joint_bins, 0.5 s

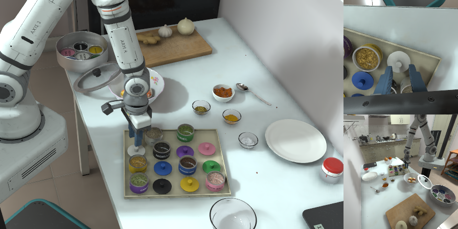R joints 50 26 139 1 15 -24, 281 -262 66, 0 1 -100, 46 89 1, 30. Torso joints 485. Base. Camera -519 -874 1086, 63 39 -67, 57 -82 7

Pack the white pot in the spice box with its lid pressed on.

130 151 124 130 109 124 70 128 128 128 128
